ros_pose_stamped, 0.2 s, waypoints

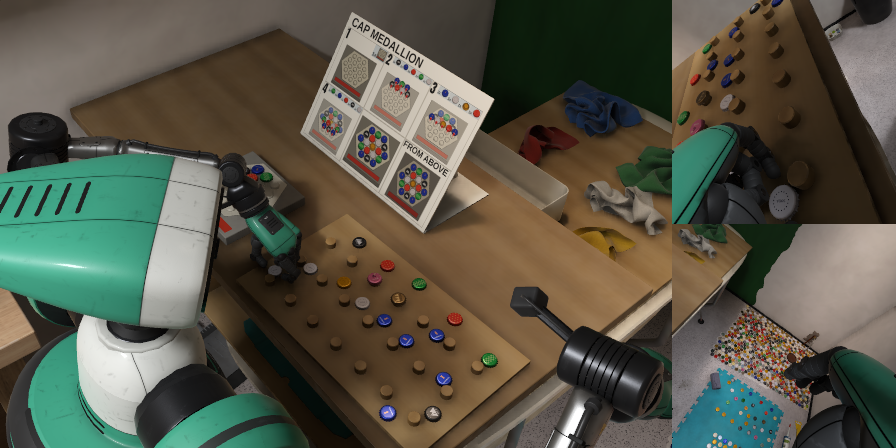R 409 -422 1225, 0 0 -100, 100 0 0, 96, tips 15 -12 123, 21 106 124, 4 106 125, -13 107 122, -28 104 102. L 374 243 866, -1 2 -100, -30 95 2, 24, tips 17 -20 107, 17 -74 108, 6 -44 74, -10 -41 66, -21 -39 60. Base. Camera -70 -586 1914, 41 58 -70, 82 -57 0
right_pose: {position: {x: 0.4091, y: -0.4217, z: 1.2250}, orientation: {x: 0.707, y: 0.707, z: 0.002, w: 0.000}}
right_gripper: {position: 0.0960}
right_thumb: {thumb_x: 0.0149, thumb_y: -0.0120, thumb_z: 0.1231}
right_index: {index_x: 0.0211, index_y: 0.1056, index_z: 0.1242}
right_middle: {middle_x: 0.0039, middle_y: 0.1063, middle_z: 0.1253}
right_ring: {ring_x: -0.0125, ring_y: 0.1067, ring_z: 0.1216}
right_little: {little_x: -0.0282, little_y: 0.1044, little_z: 0.1022}
left_pose: {position: {x: 0.3739, y: 0.2431, z: 0.8661}, orientation: {x: 0.151, y: -0.988, z: -0.008, w: 0.002}}
left_gripper: {position: 0.0237}
left_thumb: {thumb_x: 0.0168, thumb_y: -0.0199, thumb_z: 0.1068}
left_index: {index_x: 0.0168, index_y: -0.0738, index_z: 0.1078}
left_middle: {middle_x: 0.0060, middle_y: -0.0435, middle_z: 0.0738}
left_ring: {ring_x: -0.0095, ring_y: -0.0407, ring_z: 0.0659}
left_little: {little_x: -0.0210, little_y: -0.0394, little_z: 0.0599}
base: {forward: 0.0000, left: 0.0000, turn_left: 0.000}

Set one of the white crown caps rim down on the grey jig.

right_pose: {position: {x: 0.4090, y: -0.4223, z: 1.2256}, orientation: {x: 0.707, y: 0.707, z: 0.000, w: 0.000}}
left_pose: {position: {x: 0.3739, y: 0.2433, z: 0.8665}, orientation: {x: 0.151, y: -0.988, z: -0.009, w: 0.002}}
left_gripper: {position: 0.0151}
left_thumb: {thumb_x: 0.0168, thumb_y: -0.0259, thumb_z: 0.1068}
left_index: {index_x: 0.0168, index_y: -0.0687, index_z: 0.1078}
left_middle: {middle_x: 0.0060, middle_y: -0.0435, middle_z: 0.0739}
left_little: {little_x: -0.0217, little_y: -0.0393, little_z: 0.0591}
base: {forward: 0.0002, left: 0.0004, turn_left: -0.001}
